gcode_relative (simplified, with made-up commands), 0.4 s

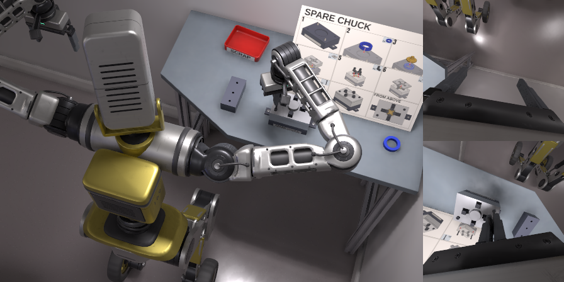R 337 -305 137, 0 0 -100, -52 85 0, 4. L 278 352 234, 0 0 -100, 0 100 0, 110. Base. Camera -487 -399 1408, 44 17 -88, 31 -95 -2

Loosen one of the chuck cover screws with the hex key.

T1 G91 G1 X-0.3 Y0.3 Z4.2 A-0.1 B-0.3 C-1.4 S0.1
